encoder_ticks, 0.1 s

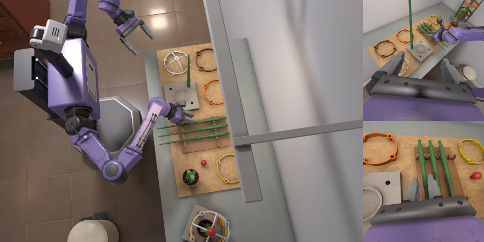R joints 111 61 76 120 27 89 31, 585 -254 77, 73 -17 -67, 2 -96 27, 25. L joints 149 54 79 121 102 62 8, 412 42 309, 52 -62 -59, -76 -65 0, 94. Torso joints 613. Base. Camera 498 -697 1477, 2 30 -95, 99 -14 -2
3305,2739,2908,3409,2359,3057,2399,25,3742,2665,2945,3429,3204,2755,2137,94,613,0,0,2048

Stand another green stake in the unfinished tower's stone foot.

3290,2730,2904,3386,2356,3036,2403,25,3741,2665,2945,3429,3204,2755,2136,94,613,0,0,2048
